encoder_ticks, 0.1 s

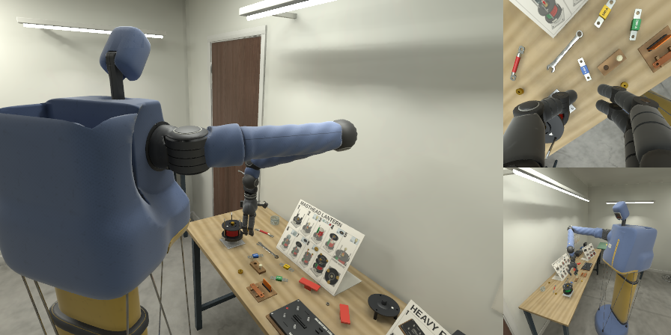R joints 97 53 -124 130 -65 -18 -24, 537 -294 1022, 4 -1 -100, -99 -11 -4, 34, tips 0 -29 177, 15 27 178, -15 27 178. Torso joints 936. Base. Camera -678 -682 1780, 90 29 -32, 32 -95 3
3147,2656,642,3528,1309,1848,1773,34,0,-29,177,15,27,178,-15,27,178,936,0,0,2048

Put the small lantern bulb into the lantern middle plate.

3148,2663,641,3531,1310,1846,1770,34,0,-29,177,15,27,178,-15,27,178,936,-21,-25,2061
